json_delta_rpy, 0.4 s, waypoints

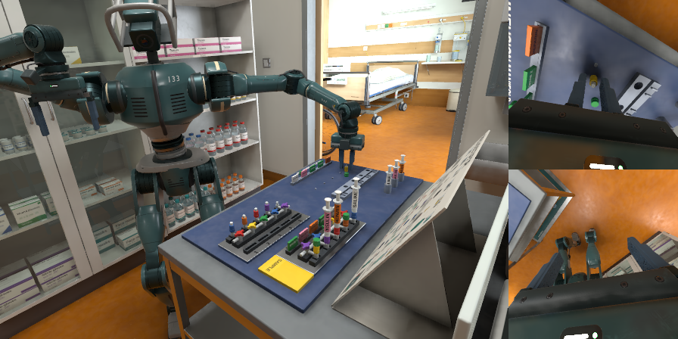R 361 -208 312, 0 0 -100, 0 -100 0, 110. L 253 642 34, -1 0 -100, 70 71 -1, 24. Base. Camera 1207 87 465, -91 19 -37, 23 97 -7

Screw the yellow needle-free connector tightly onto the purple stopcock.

{"right": {"position": {"x": 0.0, "y": -0.1, "z": 0.0}}, "left": {"grip": 0.16}, "base": {"forward": 0.1, "left": 0.3, "turn_left": 0.0}}
